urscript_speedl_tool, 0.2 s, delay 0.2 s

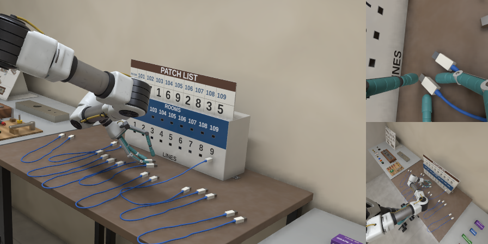R -89 628 1668, 69 71 15, -69 71 -15, 30, tips 0 -22 200, 18 11 200, -19 11 200. Base. Camera 646, 2 28 96, 100 -7 0

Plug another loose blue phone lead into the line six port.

speedl(in_tool([0.000, 0.000, 0.000, 0.00, 0.00, 0.00]), a=5)
rq_move(255)
set_thumb([0.000, 0.031, -0.020])
set_index([-0.049, -0.029, -0.029])
set_middle([0.048, -0.028, -0.029])
set_base([0.000, 0.000, 0.00])
